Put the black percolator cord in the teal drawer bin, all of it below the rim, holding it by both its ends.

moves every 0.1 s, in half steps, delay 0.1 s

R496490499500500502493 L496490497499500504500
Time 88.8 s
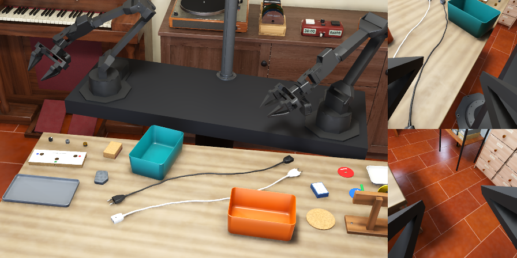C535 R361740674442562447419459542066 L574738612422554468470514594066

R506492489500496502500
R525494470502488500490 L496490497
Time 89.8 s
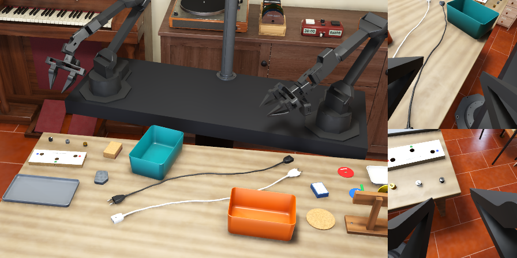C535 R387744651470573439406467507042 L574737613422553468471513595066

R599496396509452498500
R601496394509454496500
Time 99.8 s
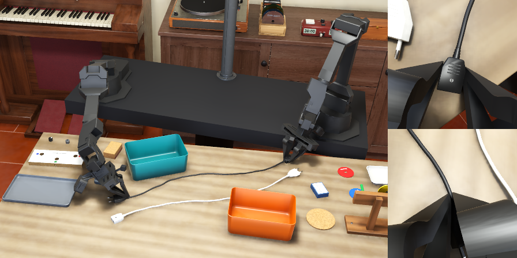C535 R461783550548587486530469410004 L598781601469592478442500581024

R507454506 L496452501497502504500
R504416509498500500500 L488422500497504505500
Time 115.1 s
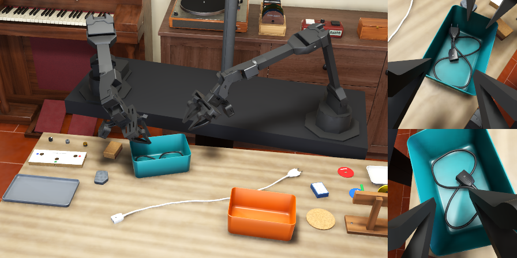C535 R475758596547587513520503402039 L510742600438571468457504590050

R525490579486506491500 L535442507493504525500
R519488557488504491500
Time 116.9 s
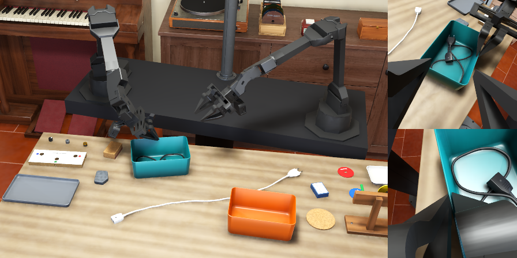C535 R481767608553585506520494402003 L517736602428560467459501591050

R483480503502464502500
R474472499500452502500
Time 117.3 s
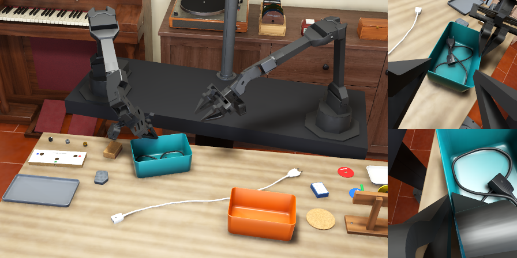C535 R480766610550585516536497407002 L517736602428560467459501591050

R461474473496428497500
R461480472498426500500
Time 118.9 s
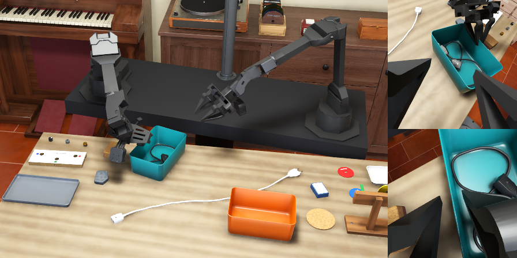C535 R467768603520584550594497466025 L517736602428560467459501591050

R506452489
R501426486496500497508
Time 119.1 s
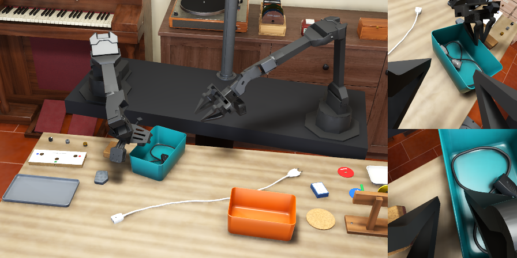C535 R467768603520584550594498466030 L517736602428560467459501591050

R495404483496506497500
R487392483496518497505
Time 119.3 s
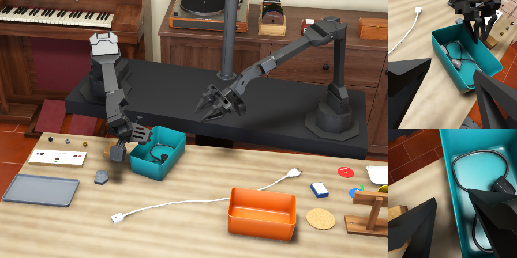C535 R467765603520584551594498467038 L517736602428560467459501591050

R475384485495530495500
R463386490495544493500
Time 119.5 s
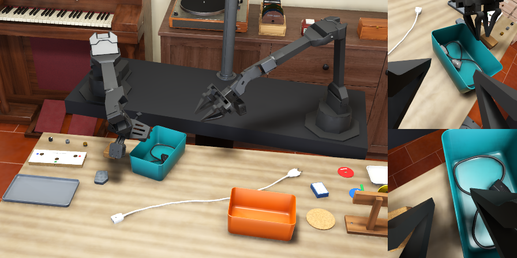C535 R467760602521583552593499464043 L517736602428560467459501591050

R455398501497554493500
R449414512502562492504
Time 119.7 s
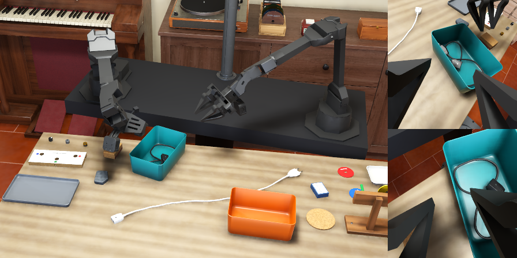C535 R465753602526583550589499455043 L517736602428560467459501591050

R448426516504566493500
R450430516504566493500
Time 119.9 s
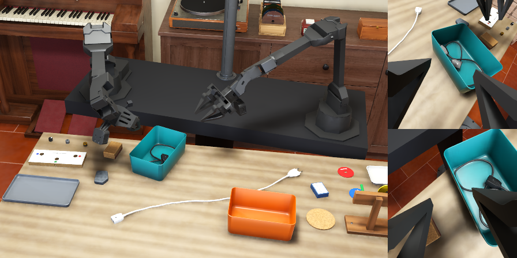C535 R461748603535581547581499441047 L517736602428560467459501591050

R452432517504566493500
R456436515501560494504
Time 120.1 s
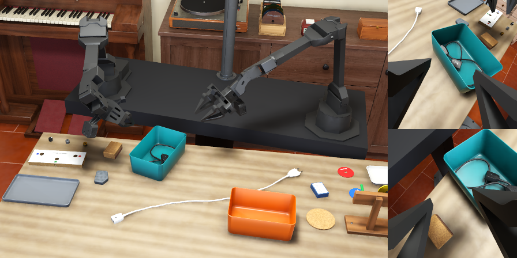C535 R456745604544580542569500427047 L517736602428560467459501591050

R463442513499552494500
R474452509497538495500
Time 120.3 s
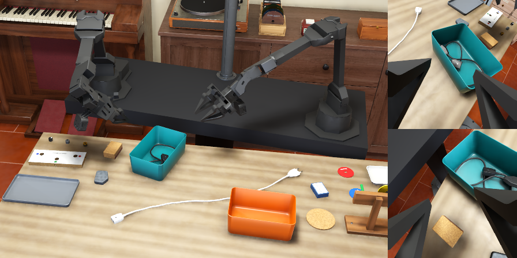C535 R453741605551578535555502416051 L517736602428560467459501591050

R485462505497524495500
hold
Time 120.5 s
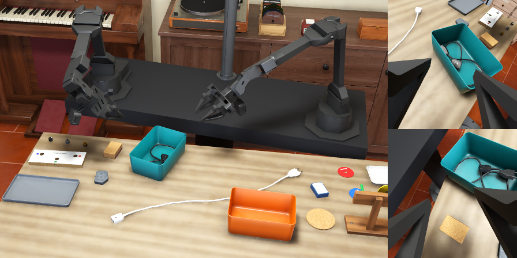C535 R450739606556577530544502410051 L517736602428560467459501591050

hold
hold
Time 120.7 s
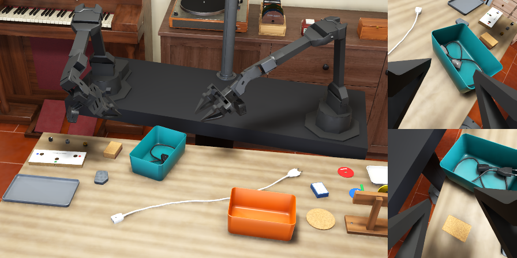C535 R449739607558577528541503409051 L517736602428560467459501591050

hold
hold
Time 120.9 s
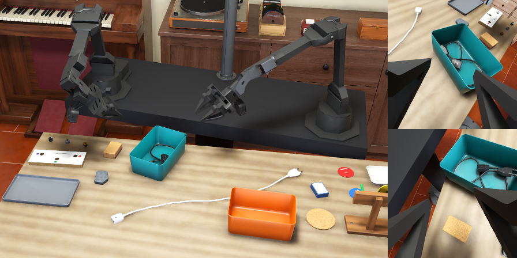C535 R449739607558577528541503409051 L517736602428560467459501591050

hold
hold
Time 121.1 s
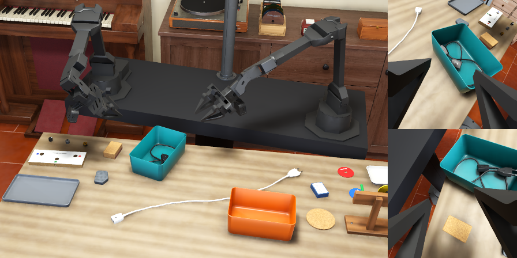C535 R449739607558577528541503409051 L517736602428560467459501591050

hold
hold
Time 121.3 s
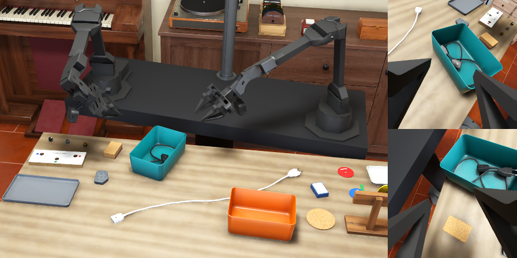C535 R449739607558577528541503409051 L517736602428560467459501591050

hold
hold
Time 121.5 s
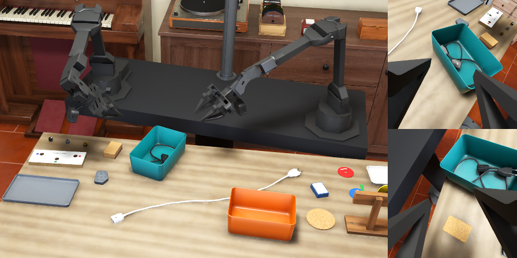C535 R449739607558577528541503409051 L517736602428560467459501591050

done
